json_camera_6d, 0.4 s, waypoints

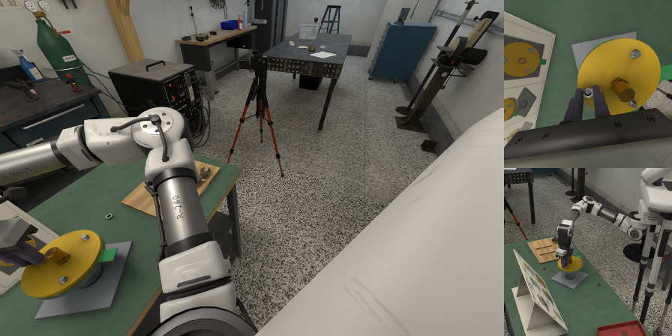R -499 206 424, 0 73 68, 98 -13 13, 19. Base. Camera 575, 0 -73 -68
{"arm": {"position": [-0.499, 0.206, 0.424], "rotation": [-0.186, -0.668, 0.720, 0.983, -0.130, 0.133], "gripper": 0.019}, "base": [0.000, 0.000, 0.000]}

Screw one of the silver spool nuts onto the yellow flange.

{"arm": {"position": [-0.499, 0.206, 0.424], "rotation": [0.548, -0.569, 0.613, 0.836, 0.372, -0.403], "gripper": 0.029}, "base": [0.000, 0.000, 0.000]}
